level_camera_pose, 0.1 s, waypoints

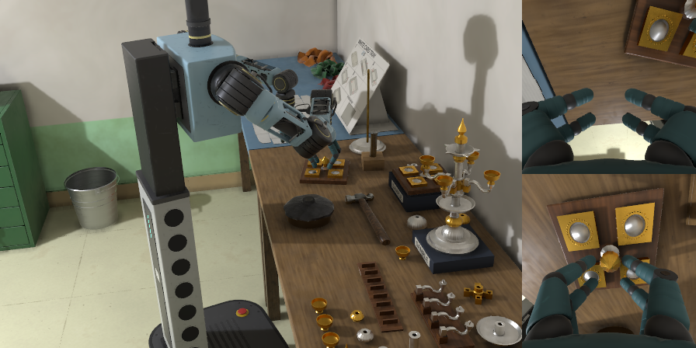R 152 915 1893, 0 100 0, 96 0 -29, 34, tips 19 -25 131, 19 25 131, -19 25 131, -19 -25 131. L 40 891 2028, 0 100 0, -1 0 -100, 34, tips 19 25 110, 19 -25 109, -19 -25 110, -19 25 110. Base. Camera 967, -3 45 89, 100 6 0
R538729723500600500596500471034t500500500i500500500m500500500r500500500 L510723757500600500499500400034t500500500i500500500m500500500r500500500 B500500500

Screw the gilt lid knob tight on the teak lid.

R540729723500600500595500531034i500501500 Lt500501501i500499501
